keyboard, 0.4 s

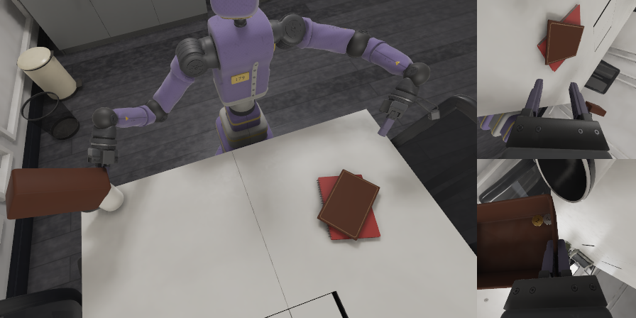R -435 639 294, -11 52 -85, 61 71 35, 5. L 400 668 448, -40 68 -62, -37 -73 -57, 42. Camera 826, -6 87 48, 100 7 0

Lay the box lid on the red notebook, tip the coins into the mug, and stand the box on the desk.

R> a5 f7 w7 k12 e4 l5 x5
